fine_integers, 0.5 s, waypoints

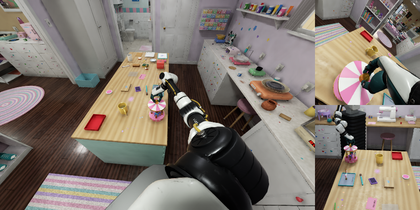R 501 -480 200, 0 -1 -100, 69 73 -1, 19, tips 16 28 124, 25 61 125, 6 62 125, -10 43 56, -22 42 51. Base. Head -44 47. Camera 48 -58 803, 50 -47 -73, -69 -72 0
50111,-47953,19973,11623,29170,-99,1886,1599,2776,12419,2463,6106,12533,635,6218,12540,-1033,4298,5566,-2192,4208,5083,0,0,0,-7616,8125

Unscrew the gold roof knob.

50092,-47982,19999,9293,30077,-19,430,1600,4385,11999,2278,5226,12250,588,5271,12157,-1057,4331,5553,-2133,4165,5119,-12,-13,3,-7609,8123
